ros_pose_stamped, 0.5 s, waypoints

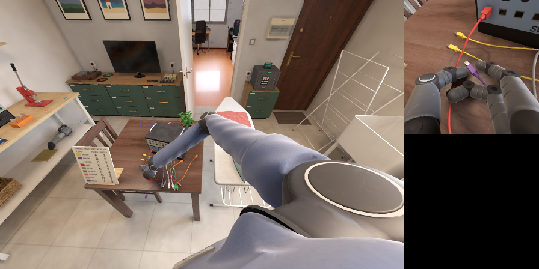R 909 -46 762, 75 -7 -66, -28 -93 -22, 0, tips 0 -20 169, 15 17 178, -15 -25 119. Base. Camera 128 -49 1730, 61 -39 -69, -54 -84 0
pose: {position: {x: 0.9085, y: -0.0457, z: 0.7618}, orientation: {x: -0.893, y: 0.178, z: -0.411, w: 0.042}}
gripper: {position: 0.0000}
thumb: {thumb_x: 0.0000, thumb_y: -0.0199, thumb_z: 0.1689}
index: {index_x: 0.0152, index_y: 0.0168, index_z: 0.1781}
middle: {middle_x: -0.0152, middle_y: -0.0253, middle_z: 0.1192}
base: {forward: 0.0000, left: 0.0000, turn_left: 0.000}

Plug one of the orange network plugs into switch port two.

pose: {position: {x: 0.9080, y: -0.0452, z: 0.7584}, orientation: {x: -0.893, y: 0.177, z: -0.410, w: 0.042}}
thumb: {thumb_x: 0.0000, thumb_y: -0.0202, thumb_z: 0.1677}
index: {index_x: 0.0152, index_y: 0.0203, index_z: 0.1790}
middle: {middle_x: -0.0152, middle_y: -0.0253, middle_z: 0.1190}
base: {forward: 0.0000, left: -0.0001, turn_left: 0.000}
